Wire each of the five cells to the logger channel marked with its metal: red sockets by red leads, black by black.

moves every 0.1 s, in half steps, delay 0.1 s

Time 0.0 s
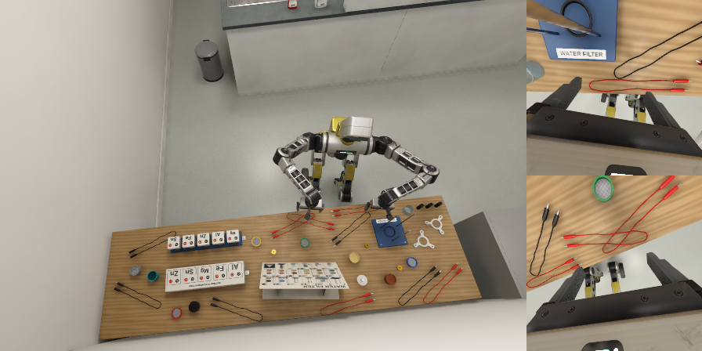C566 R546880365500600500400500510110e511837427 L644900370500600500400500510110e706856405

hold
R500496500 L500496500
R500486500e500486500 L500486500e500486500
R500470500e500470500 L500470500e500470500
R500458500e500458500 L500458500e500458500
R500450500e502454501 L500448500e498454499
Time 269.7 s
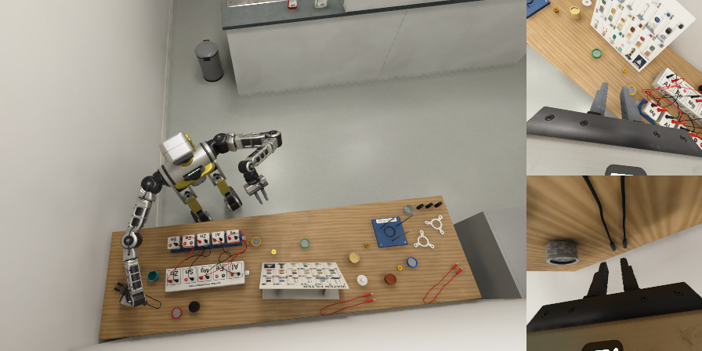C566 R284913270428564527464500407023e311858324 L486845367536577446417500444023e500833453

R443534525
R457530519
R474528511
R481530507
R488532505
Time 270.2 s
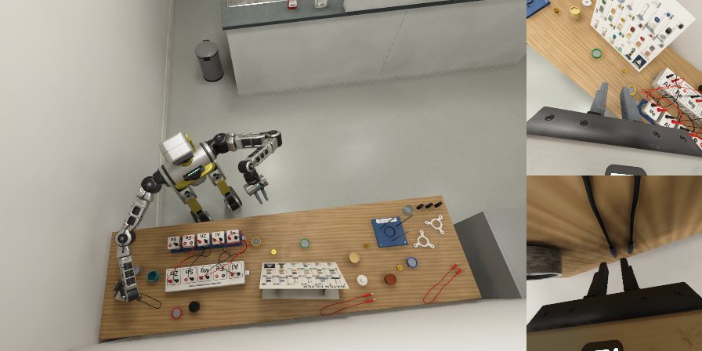C566 R274921275429564528464500407023e304861327 L486845367536577446417500444023e500833453

R491530504
R496518501
R499506498
hold
hold
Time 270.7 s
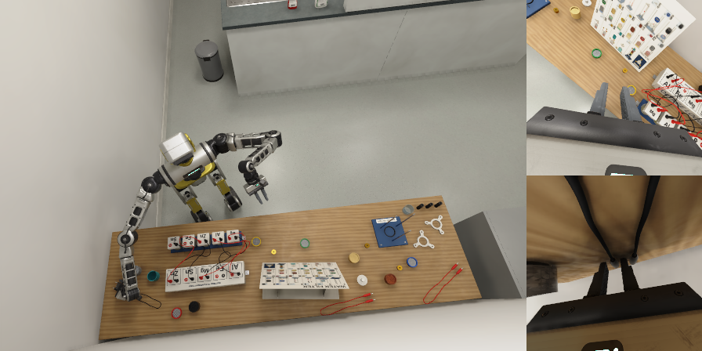C566 R272925275429564528464500407023e306863327 L486845367536577446417500444023e500833453

hold
R500500500500500500477
hold
hold
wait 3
R498472499 L500500500500500500540
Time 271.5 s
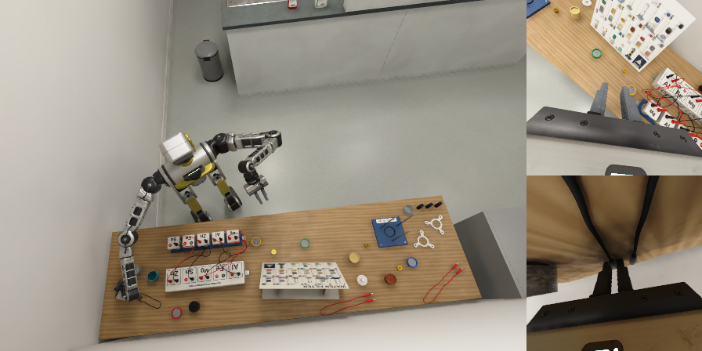C566 R273925275429564528464500407011e306863327 L486845367536577446417500444023e500833453

R498440499 L500500500500500500540
R501414496498498499500 L500500500500500500540
R504402487496492501500 L500500500500500500527
R505394466491484504500
R509388446486476504500
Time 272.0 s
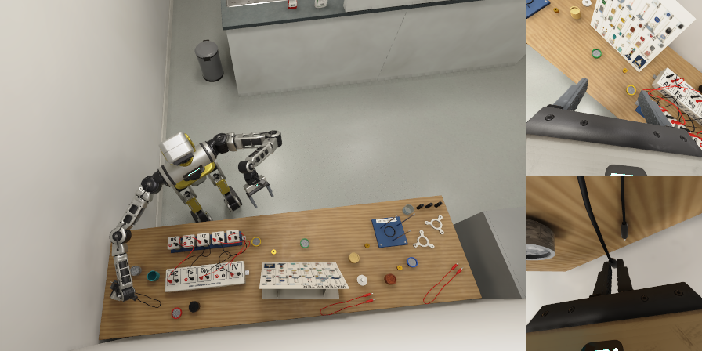C566 R273906273427565523468497405011e297853329 L486845367536577446417500444090e500833453

R513382433482470505500e491458502
R514374427479466509500e494454500
R511366430476466510500
R506362441476468512500
R500358454477472514500
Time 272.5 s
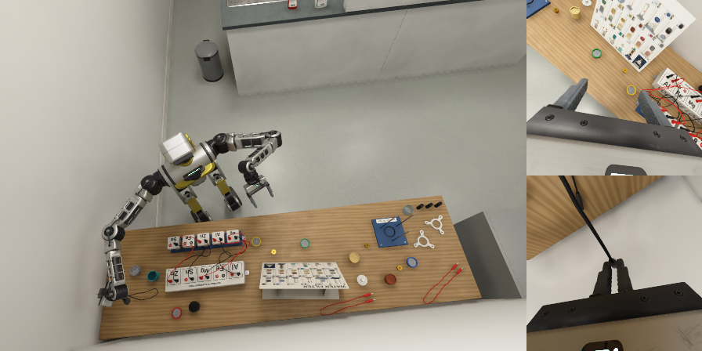C566 R276873256422561490496479402011e295842330 L486845367536577447417500444090e500833453

R497352466477476516500
R494350477476480518500
R491350489476482518500
R484352504476486518500
R479352517476492520500e485472515
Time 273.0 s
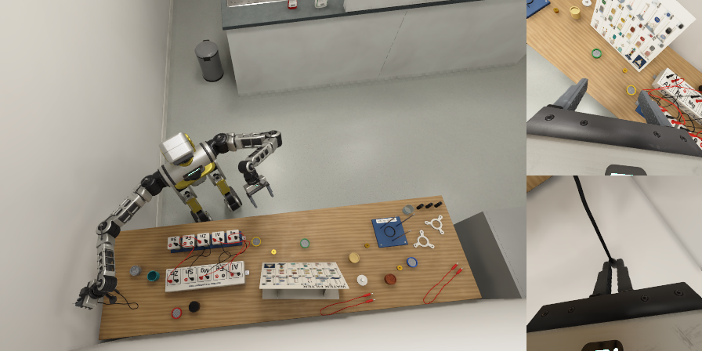C566 R274834250418544463519460410011e292835333 L486845367536577446417500444090e500833453

R473354530478496521500e485472517
R470358539478498521500
R466364553478502519500
R466368563478504519500
R477368566478504521500
